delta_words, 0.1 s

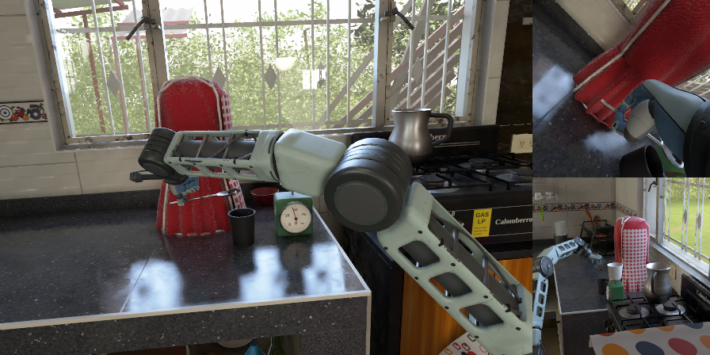R -226 269 840, 3 97 24, -3 -24 97, 0, tips 15 33 90, 16 44 92, 5 37 53, -9 36 47, -19 35 43. Camera 390, -1 24 97, 100 5 0

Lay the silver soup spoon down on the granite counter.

R right 2 up 5 near 1 tipaway 0 open 1t505523483i507477476m500500501r500500500l500500500
